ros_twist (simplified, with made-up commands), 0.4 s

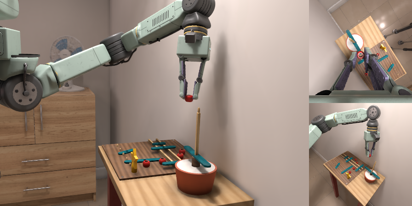R 684 -200 237, -15 -25 -96, -86 50 1, 20. Base. Camera 392 -959 353, 25 95 -18, 97 -25 3

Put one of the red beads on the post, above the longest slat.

twist: {linear: {x: 0.024, y: -0.095, z: 0.001}, angular: {x: 0.00, y: 0.00, z: 0.00}}
gripper: {position: 0.010}
cmd_vel: {linear: {x: 0.000, y: 0.000}, angular: {z: 0.000}}
